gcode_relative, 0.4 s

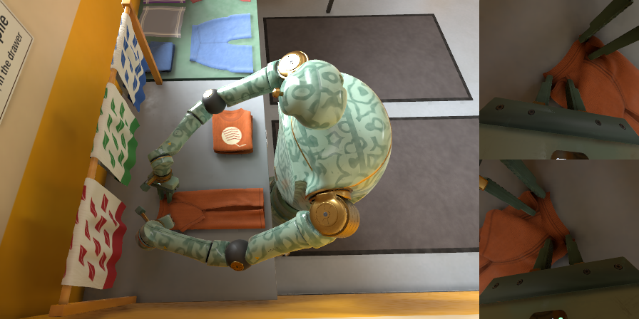R 617 18 819, 15 41 -90, 88 -48 -7, 26. L 632 110 818, 7 -42 -91, -95 -32 7, 27. Base. Camera 345 369 1896, -4 -41 -91, -99 12 -1

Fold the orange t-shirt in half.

T1 G91 G1 X-4.7 Y2.9 Z-0.5 A0.0 B0.0 C0.1 S16.9
T2 G91 G1 X-5.8 Y-0.9 Z1.3 A0.1 B-0.2 C0.0 S16.5
